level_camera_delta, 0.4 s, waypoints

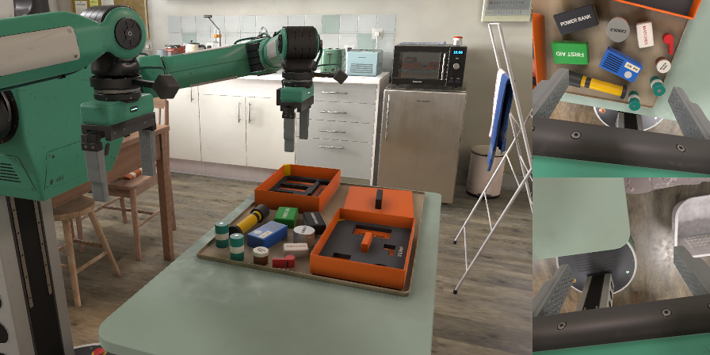R -208 220 663, 0 100 1, -32 0 -95, 110. L 68 248 1029, 0 100 1, -32 1 -95, 110. Base. Camera 510, 0 31 95, 100 0 0

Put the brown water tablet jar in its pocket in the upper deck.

R502499503500500500500 L502501504500500500500 B493474466
